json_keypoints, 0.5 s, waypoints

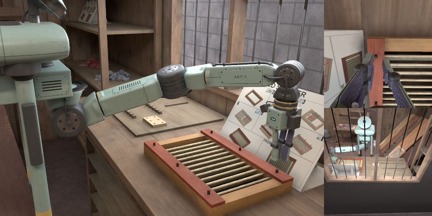R 756 -404 112, 0 0 -100, -100 0 0, 18. Base. Camera 56 -994 541, 43 84 -32, 89 -46 1
{"arm": {"points": [755.6, -403.4, 232.1, 774.4, -403.7, 112.1, 736.9, -403.9, 112.0]}, "base": [0.0, 0.0, 0.000]}

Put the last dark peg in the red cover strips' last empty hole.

{"arm": {"points": [703.4, -364.0, 311.5, 752.8, -363.7, 191.4, 653.8, -364.2, 191.6]}, "base": [-0.1, -0.1, 0.000]}
